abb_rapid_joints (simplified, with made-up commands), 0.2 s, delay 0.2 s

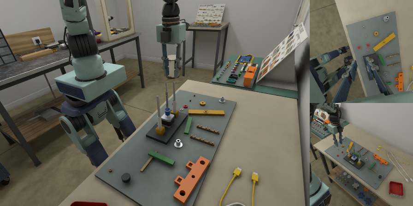R joints 31 16 57 119 -17 54 -55, 398 123 196, 0 -1 -100, 100 -1 0, 34. Torso joints 399. Base. Camera 714 -480 475, -48 70 -53, 85 53 -7
MoveAbsJ [31.4,15.5,56.8,118.5,-16.6,54.4,-55.3], v10, fine, tool0;
g_MoveTo 34.0;
Set_torso [398.7];
Set_base [0.0,0.0,0.0];

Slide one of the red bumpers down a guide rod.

MoveAbsJ [17.5,26.3,47.9,122.7,-29.1,42.8,-40.1], v300, fine, tool0;
Set_base [-0.1,-0.1,0.0];
